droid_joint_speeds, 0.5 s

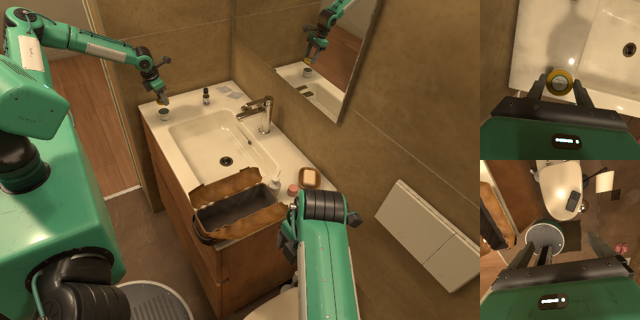R joints 124 63 -112 121 -73 90 -126, 471 -309 272, 0 0 -100, 0 -100 0, 110. L joints -3 106 -22 101 98 -49 14, 480 629 105, 25 3 -97, 10 -100 0, 56. Torso joints 692. Camera 195 -494 910, 36 59 -72, 87 -49 4

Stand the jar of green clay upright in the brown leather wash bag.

[0.00, 0.00, 0.00, 0.00, 0.00, 0.00, 0.00, 0.00, -0.10, -0.11, 0.05, -0.03, -0.12, 0.03, 0.04, 0.58, 0.000]
